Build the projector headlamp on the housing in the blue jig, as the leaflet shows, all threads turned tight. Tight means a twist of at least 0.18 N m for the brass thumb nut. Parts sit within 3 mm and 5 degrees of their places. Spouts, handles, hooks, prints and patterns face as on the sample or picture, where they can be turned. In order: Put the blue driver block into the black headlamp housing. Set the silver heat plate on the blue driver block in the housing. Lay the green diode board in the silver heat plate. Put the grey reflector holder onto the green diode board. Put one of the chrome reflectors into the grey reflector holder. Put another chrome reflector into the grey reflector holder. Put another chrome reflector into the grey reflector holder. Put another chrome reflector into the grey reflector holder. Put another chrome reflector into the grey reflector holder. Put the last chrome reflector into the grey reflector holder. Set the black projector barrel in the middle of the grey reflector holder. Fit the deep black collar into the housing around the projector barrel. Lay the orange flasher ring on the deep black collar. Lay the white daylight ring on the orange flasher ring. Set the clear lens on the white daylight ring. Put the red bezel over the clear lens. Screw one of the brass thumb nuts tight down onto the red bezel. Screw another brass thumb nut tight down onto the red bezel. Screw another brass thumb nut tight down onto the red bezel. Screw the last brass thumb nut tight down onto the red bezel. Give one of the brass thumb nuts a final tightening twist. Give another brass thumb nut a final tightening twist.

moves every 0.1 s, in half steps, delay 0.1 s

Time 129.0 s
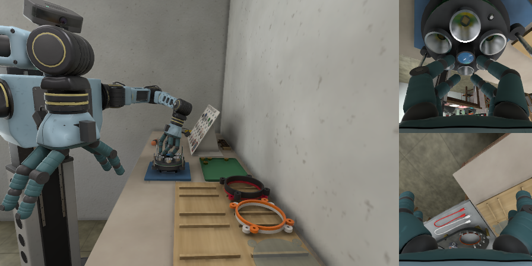C513 R447545338500600500546500589112t519415619i519584620m481584620r481416620e370490344 L466578491469593479557500418034t518525631i519475631m481482629r481518628e436519563

Li500499500
Lr500501500
Lm500499500
hold
Lr500501500
hold
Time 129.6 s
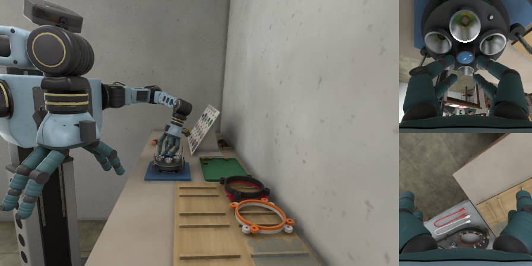C513 R447545338500600500546500589112t519415619i519584620m481584620r481416620e370490344 L466578491469593479557500418034t518525631i519474631m481477630r481522630e436519563

hold
hold
Lm500499500
hold
hold
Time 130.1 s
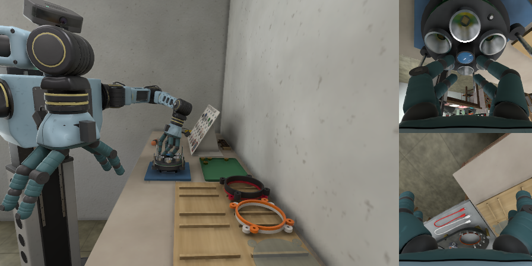C513 R447545338500600500546500589112t519415619i519584620m481584620r481416620e370490344 L466578491469593479557500418034t518525631i519474631m481477630r481523630e436519563

Li500499500
Lt500501500m500499501r500501501
hold
hold
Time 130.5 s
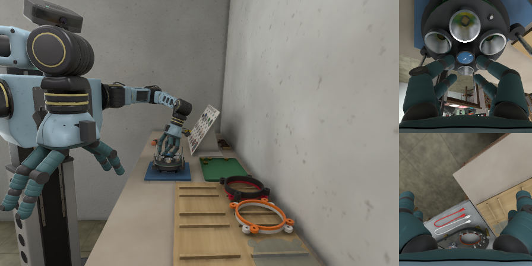C513 R447545338500600500546500589112t519415619i519584620m481584620r481416620e370490344 L466578491469593479557500418035t518525631i519474631m481476630r481523630e436519563

L497484500
L497466500
L497442500r500501500
L497426500m500499500
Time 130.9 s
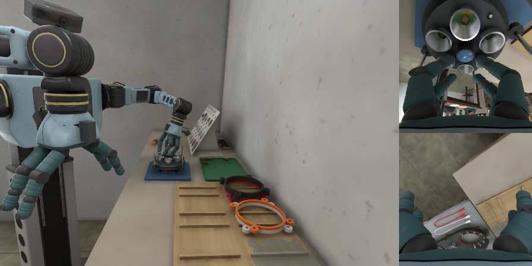C513 R447545338500600500546500589112t519415619i519584620m481584620r481416620e370490344 L465576491469593479557500418036t518526630i519474631m481476631r481524631e435519563

L497428500r500502500
L497440500m500498500
L497460500
hold
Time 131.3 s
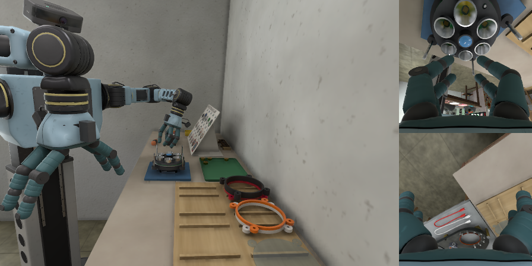C513 R446545338500600500546500589112t519415619i519584620m481584620r481416620e370490344 L465566491470593479557500418036t518526630i519474631m481475631r481525631e435518563

hold
hold
hold
hold
B500499504
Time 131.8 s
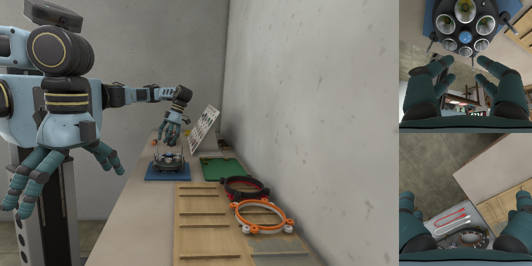C513 R447545338500600500546500589112t519415619i519584620m481584620r481416620e370490344 L465563491469593479557500418036t518526630i519474631m481474631r481526631e435518563

B500498510
B500496517
B499494524
L497498500 B499493532
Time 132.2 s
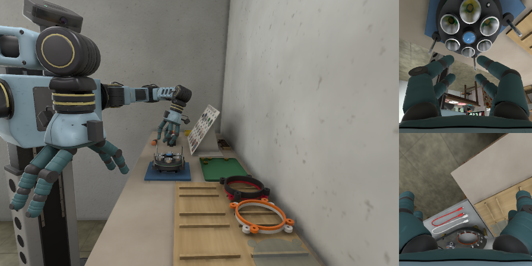C513 R449545340500600500544500590112t519415619i519584620m481584620r481416620e372490344 L464563493470593478559500419036t518526630i519474631m481474631r481526631e432518564

B499492538
B499490544
B499488551
B499487557
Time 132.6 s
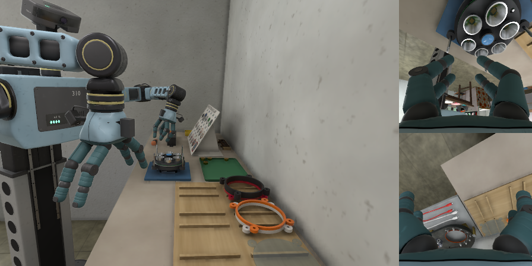C513 R460545347500600500533500594112t519415619i519584620m481584620r481416620e383490343 L458563502472593475567500426036t518526630i519474631m481474631r481526631e418518569

B499486561
B499485566
B500484571
B500484574
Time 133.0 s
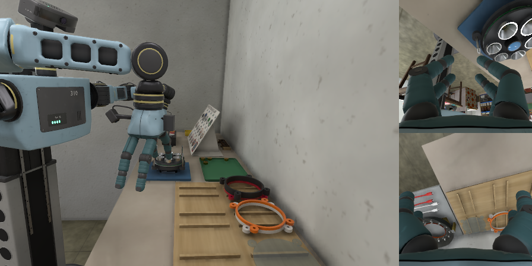C513 R478545365500600500513500599112t519415619i519584620m481584620r481416620e406490346 L443563516478593470581500442036t518526630i519474631m481474631r481526631e387518573

B499483577
B499482580
B499481583
B499481584
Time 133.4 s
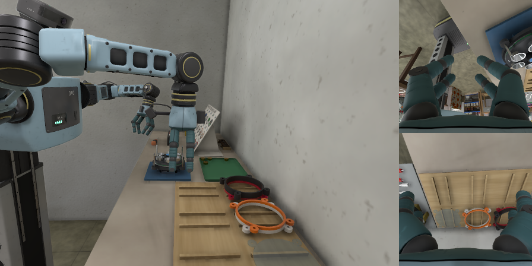C513 R493545389500600500489500599112t519415619i519584620m481584620r481416620e428490354 L424563528486593465593500462036t518526630i519474631m481474631r481526631e355518570

B499481584
B499481584
B499481585
B500481584
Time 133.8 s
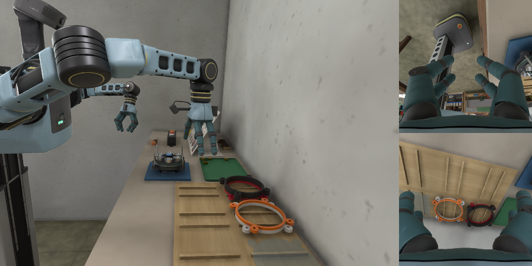C513 R501545415500600500468500595112t519415619i519584620m481584620r481416620e443490364 L404563534494593463599500484036t518526630i519474631m481474631r481526631e331518562

B500482582
B499482579
B499483576
B499484573
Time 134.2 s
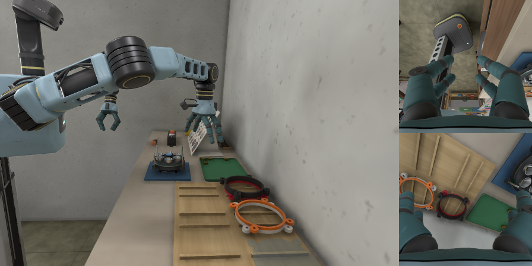C513 R504546448500600500443500582112t519415619i519584620m481584620r481416620e464490385 L377563536504593463599500511036t518526630i519474631m481474631r481526631e297518541

B499485569
B499485564
B499486559
B499488554
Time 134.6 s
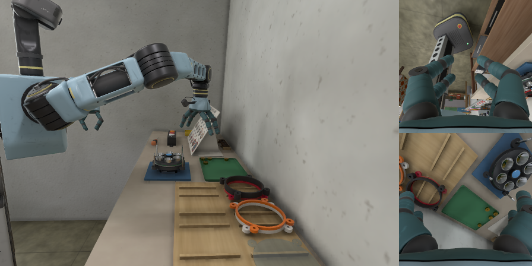C513 R500545472500600500428500569112t519415619i519584620m481584620r481416620e473490402 L358563533512593464595500531036t518526630i519474631m481474631r481526631e279518522

B499489549
B500491542
B500492535
B499494529
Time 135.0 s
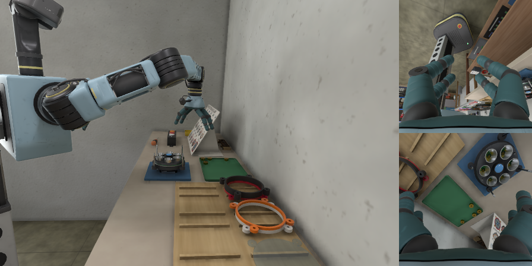C513 R495545488500600500419500558112t519415619i519584620m481584620r481416620e477490414 L346563528517593467590500544036t518526630i519474631m481474631r481526631e269518508

B499495522
B500497515
B500498507
hold
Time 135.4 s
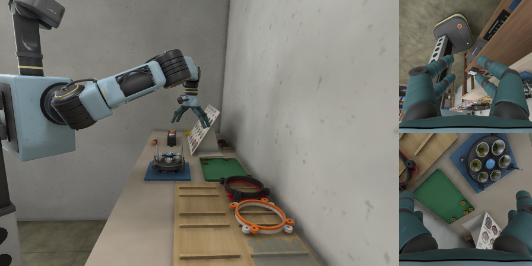C513 R492545494500600500415500553112t519415619i519584620m481584620r481416620e479490418 L341563526519593468587500549036t518526630i519474631m481474631r481526631e266518502

hold
hold
Rt500499500i500502499m500502499r500498499 L503498497
Rt500496498i500505497m500506497r500495497 L520496500500498500500
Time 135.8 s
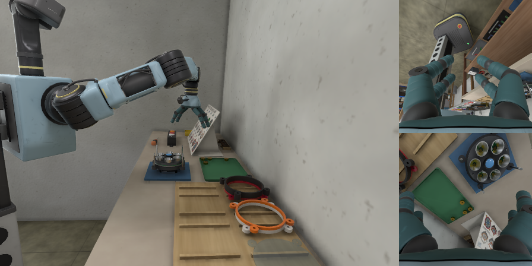C513 R492545494500600500415500553112t519415619i519584620m481584620r481416620e479490418 L340563526519593467587500550036t518526630i519474631m481474631r481526631e266518502

R501500496t500496497 L545492504501496501500
R514510486500504500500 L580488508504492501500
R532522472500510500500m500501499 L610484513504490501500
R554540450500520500500 L636482516504486501500
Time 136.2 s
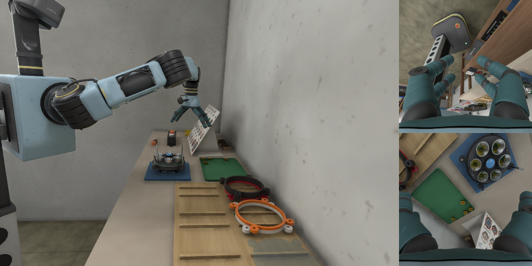C513 R492546493500600500416500554112t519412617i519589617m481590617r481411617e479490418 L348562527519593469586500552036t518526630i519474631m481474631r481526631e270518507

R576554432500528500500 L650480516504484501500
R592564417500532500500 L657478515506484503500
R599570410500534500500e529546441 L660476515507484502500
R603574405500536500500e526550441 L660476515507484502500e640480567
